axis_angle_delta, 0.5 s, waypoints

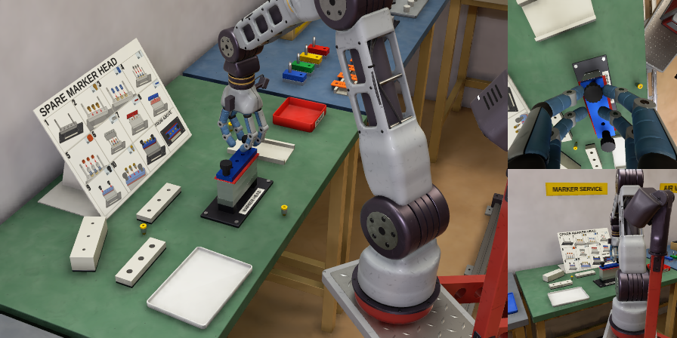R 424 -472 144, 0 1 -100, -47 88 1, 24, tips 18 -18 147, 18 22 147, -18 16 146, -18 -16 146. Base. Camera 1003 909 1078, -33 -76 -56, -91 41 0

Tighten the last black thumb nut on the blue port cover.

position: -0.1 0.4 -0.1; rotation: 0.01 0.04 1.00 8.6; gripper: 2.6; thumb: 0.0 -0.1 0.0; index: 0.0 0.1 0.0; middle: 0.0 0.1 0.0; ring: 0.0 -0.1 0.1
base: 0.0 0.0 0.0
